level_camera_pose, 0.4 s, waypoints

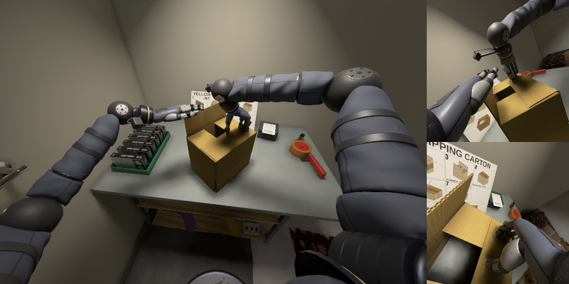R 94 378 516, -6 100 -3, 82 7 56, 60, tips 15 9 125, 21 85 125, 4 84 125, -13 85 122, -27 85 110. L -103 333 457, 53 84 11, -68 49 -54, 30, tips 55 -104 74, 27 -143 97, 4 -153 102, -18 -145 97, -40 -125 84. Base. Head -19 41. Camera 1398, 0 66 75, 100 0 0
R524594379494600497582507556060t500500500i500500500m500500500r500500500l500500500 L474583364553584511432549446030t500500500i500500500m500500500r500500500l500500500 B500500500 E500500

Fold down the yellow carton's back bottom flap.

R524596379493600495582508557061i500499500m500502501l500502499 L471586369558581503429553454030t499500500m500499499l500500501
